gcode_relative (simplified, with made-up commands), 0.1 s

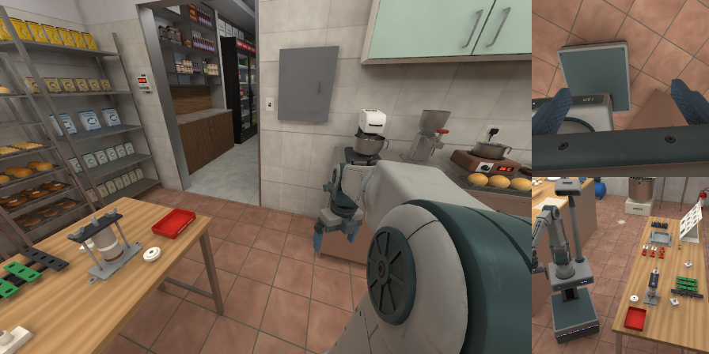R 328 -182 158, 0 0 -100, 0 -100 0, 110. Base. Camera 12 125 587, 85 -24 -47, -27 -96 0

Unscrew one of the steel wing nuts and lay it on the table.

G91 G1 X0.6 Y0.8 Z-0.2
M100 (base) 2.3 0.0 0.6
